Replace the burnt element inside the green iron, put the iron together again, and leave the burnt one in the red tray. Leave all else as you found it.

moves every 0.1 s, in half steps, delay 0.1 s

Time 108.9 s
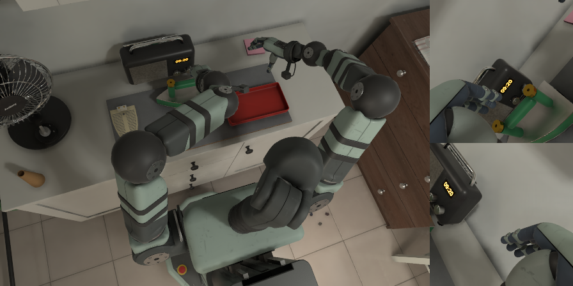C570 R553706397471595508435474571080t513490603i518589604m503590605r489590602e597629321 L510694360500600500530500405081t513510603i518411604m503411605r489410602e479623283

R426496490495506498500e521510505
R447496484490512491500e517506500
R466492479489516487500e516502496
R480490475491518486500e513500495
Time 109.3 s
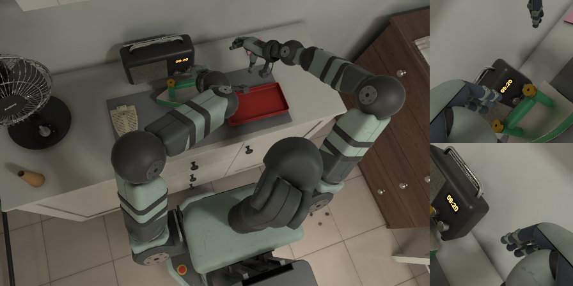C570 R541706394476597505439481577080t513490603i518589604m503590605r489590602e602630321 L510694360500600500530500405081t513510603i518411604m503411605r489410602e479623283

R492488473490520485500e512500493
R501486474490520485500e510500492
R507482474492520486500e508498493
R509480473494520485500e508498493
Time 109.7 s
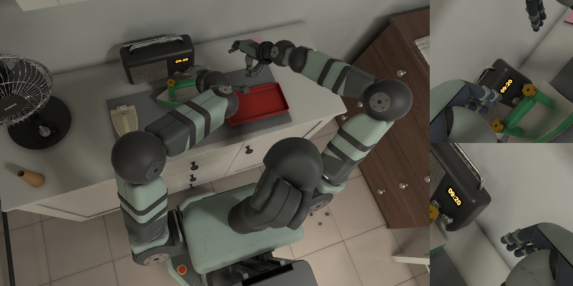C570 R541703389487599501449492586080t513490603i518589604m503590605r489590602e604629318 L510694360500600500530500405081t513510603i518411604m503411605r489410602e479623283

R512478474495520487500e507498495
R514476475498518488500e506500493
R515476477498516490500e506498493
R513478478499516492500e505500496
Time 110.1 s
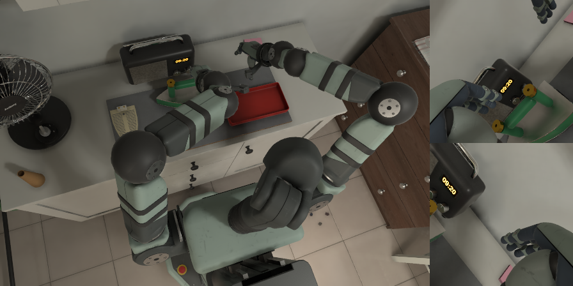C570 R544698384495600500461498592080t513490603i518589604m503590605r489590602e606629317 L510694360500600500530500405081t513510603i518411604m503411605r489410602e479623283

R512480481500514494500e503500497
R511484483500510494500e501500497
R510486486500508496500e501500497
R505488490501506497500
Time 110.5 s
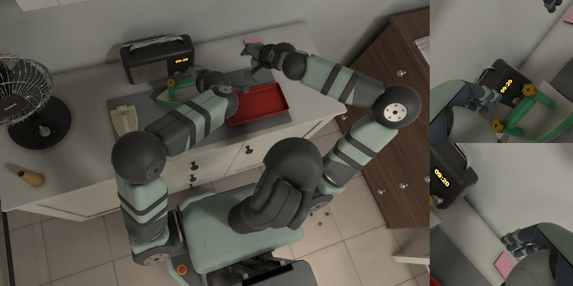C570 R547695381499600500469500595080t513490603i518589604m503590605r489590602e608629315 L510694360500600500530500405081t513510603i518411604m503411605r489410602e479623283

R502492493501504497500
R500496496
hold
hold
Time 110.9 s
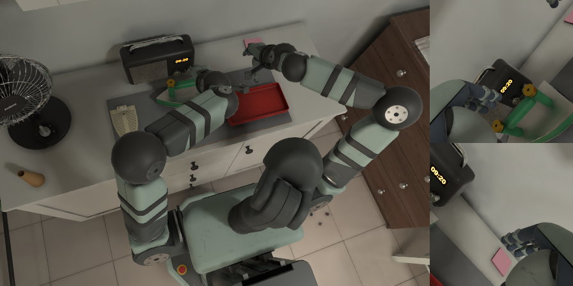C570 R548694380500600500471500596080t513490603i518589604m503590605r489590602e607628315 L510694360500600500530500405081t513510603i518411604m503411605r489410602e479623283

hold
hold
R499498496
R498496494
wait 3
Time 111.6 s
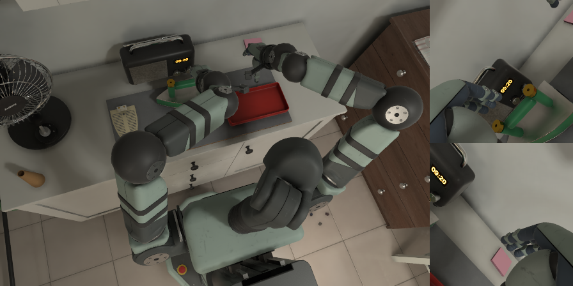C570 R547694380500600500470500596080t513490603i518589604m503590605r489590602e607628314 L510694360500600500530500405081t513510603i518411604m503411605r489410602e479623283

hold
Lr500506501
Li501500500m501500500r500528499
Li502500500m502500500r501552479
Lr502548457
Lr500527459
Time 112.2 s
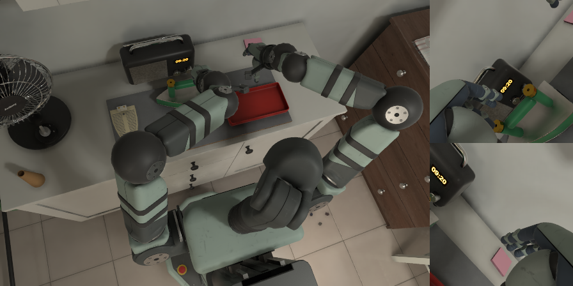C570 R547694380500600500470500596080t513490603i518589604m503590605r489590602e607628314 L510694360500600500530500405081t513510603i519411604m505411605r491461583e479623283

Lr500505476
Lr501501492
Lr501500495
hold
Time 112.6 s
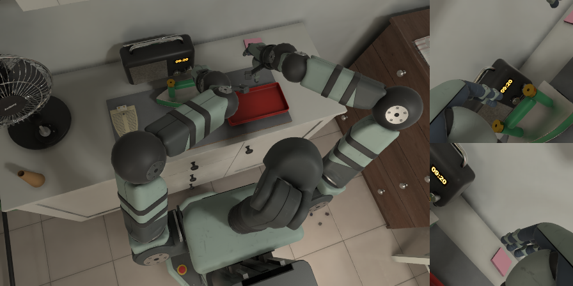C570 R547694380500600500470500596080t513490603i518589604m503590605r489590602e607628314 L510694360500600500530500405081t513511603i520411604m505411605r491467558e479623283

Rr500495501
Ri501500500m501500500r500472498
Ri502500500m502500500r501448478
Rr502453460
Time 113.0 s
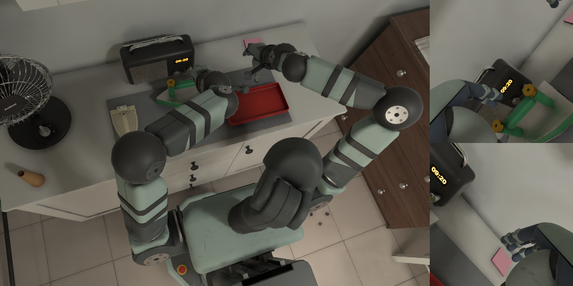C570 R547694380500600500470500596080t513490603i519589604m504590605r491560599e607628314 L510694360500600500530500405081t513511603i520411604m505411605r492466555e479623283

Rr501474458
Rr501493476
hold
Rr500500496
